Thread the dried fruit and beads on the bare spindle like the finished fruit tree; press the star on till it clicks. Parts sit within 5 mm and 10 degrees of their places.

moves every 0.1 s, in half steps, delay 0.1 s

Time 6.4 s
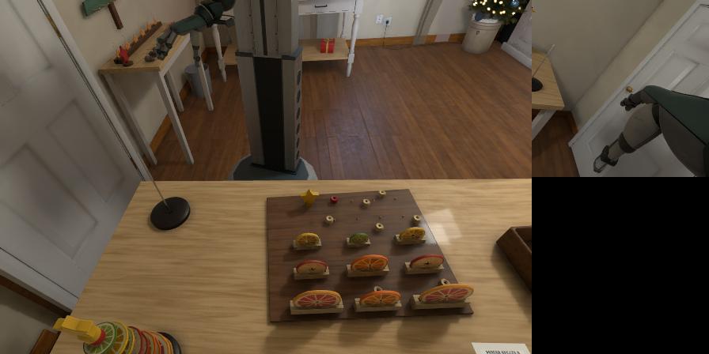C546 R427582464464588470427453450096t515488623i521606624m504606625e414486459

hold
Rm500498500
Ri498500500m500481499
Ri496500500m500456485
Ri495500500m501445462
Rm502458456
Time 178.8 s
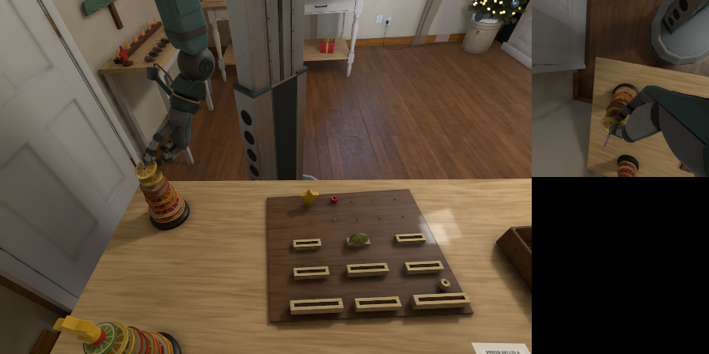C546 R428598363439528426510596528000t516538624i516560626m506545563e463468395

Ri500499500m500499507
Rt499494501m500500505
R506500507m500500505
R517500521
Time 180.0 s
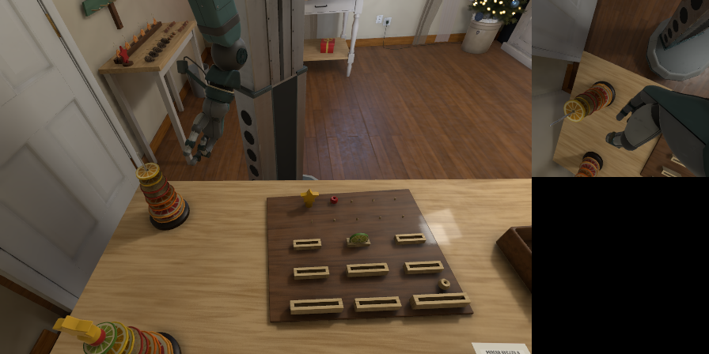C546 R453598366459535416499592538017t515524625i515569626m507544574e472467388

R607504454515450507500
R604502451515450507500
R604500451515450507500
R605500449512448508500
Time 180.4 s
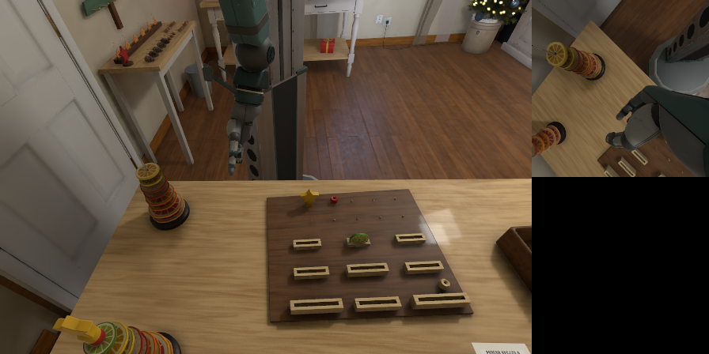C546 R477600356490543410479587544018t515524625i515569626m507544574e487465379

R607502450512448508500
R605502449512450508500
R606502447512450508500
R606502447512450508500
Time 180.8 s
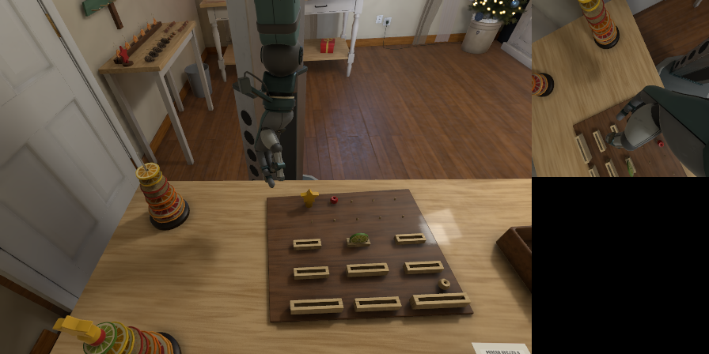C546 R500600346520552417457581540018t515524625i515569626m507544574e504463373

R606502447511450509500
R608502448509450509500
R606502447509452509500
R607502446509454509500
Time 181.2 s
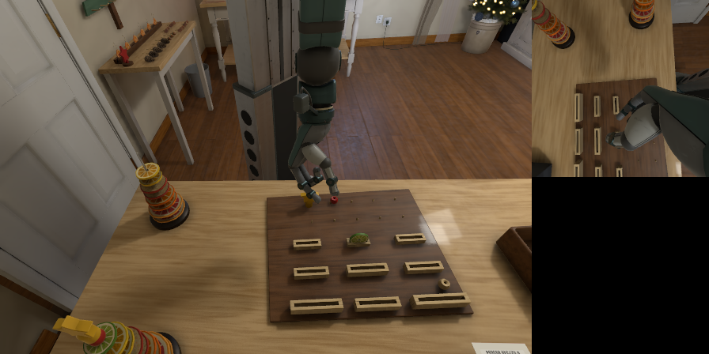C546 R524601335545560434439574526018t515524625i515569626m507544574e521461371

R607502446509454509500
R606504447509456509500
R607504446509456509500
R607506444507456508500
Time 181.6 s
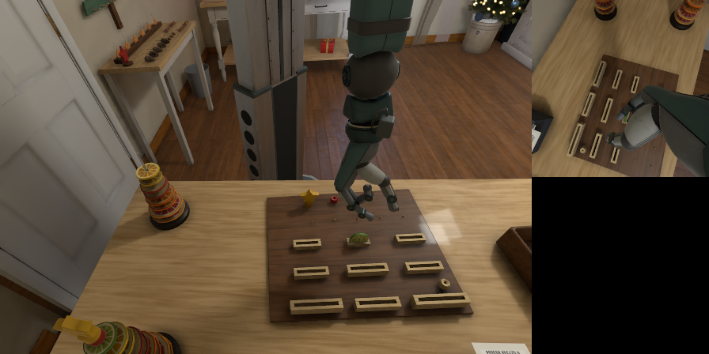C546 R547602324559568457428569508018t515524625i515569626m507544574e535463372

R603510448507460508500
R595512451506464507500
R576514460504470506500
R552518473503480503500
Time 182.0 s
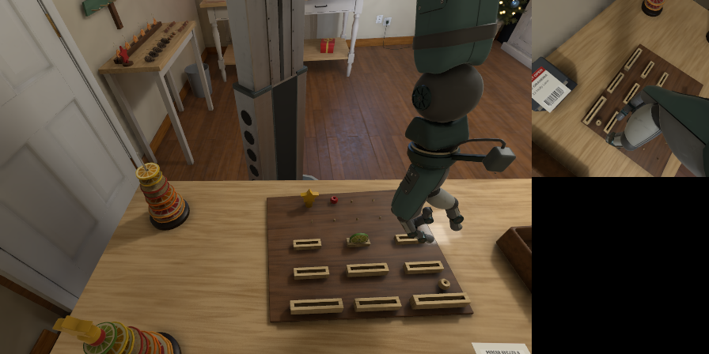C546 R569605314565574480424564489018t515524625i515569626m507544574e546472373

R529516485502490501500
R511508494500496500500
hold
hold
